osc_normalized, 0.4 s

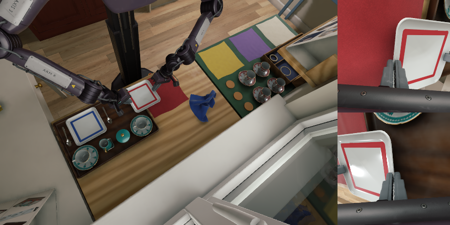R 334 -199 49, 0 48 -88, 0 -88 -48, 2. L 333 -34 48, 0 -47 -88, 0 -88 47, 3. Base. Camera 713 -294 886, -24 28 -93, 54 84 12

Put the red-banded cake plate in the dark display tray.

[-0.002, -0.165, 0.000, -0.002, -0.002, 0.005, 0.99, 0.001, -0.165, -0.001, 0.001, -0.005, 0.000, 1.00, 0.000, 0.000, 0.000]
